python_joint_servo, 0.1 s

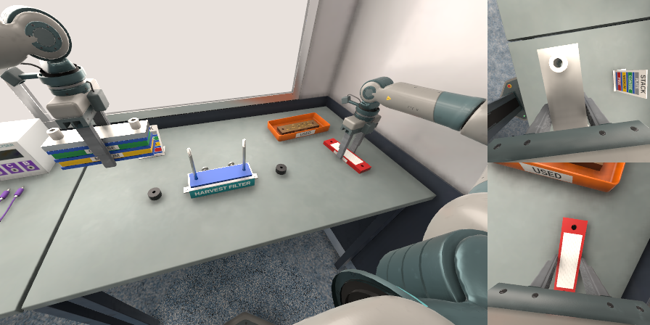R joints 101 86 -106 90 -89 85 7, 476 -673 16, 0 0 -100, -4 -100 0, 54. L joints 112 26 -98 93 109 -90 -35, 614 101 199, 0 0 -100, 98 -19 0, 59. Torso joints 589. Base. Head -26 43. Camera 131 -39 518, 65 -32 -69, -44 -90 0
right.servo_j([1.766, 1.497, -1.852, 1.577, -1.559, 1.478, 0.118])
right.gripper.move(0.054)
left.servo_j([1.953, 0.453, -1.719, 1.629, 1.910, -1.574, -0.614])
left.gripper.move(0.059)
torso.move(0.589)
base.move(0.000, 0.000, 0.000)
head.move(-0.457, 0.752)

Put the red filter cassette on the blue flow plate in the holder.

right.servo_j([1.781, 1.501, -1.838, 1.581, -1.558, 1.507, 0.118])
right.gripper.move(0.044)
left.servo_j([1.960, 0.453, -1.715, 1.627, 1.915, -1.580, -0.615])
left.gripper.move(0.048)
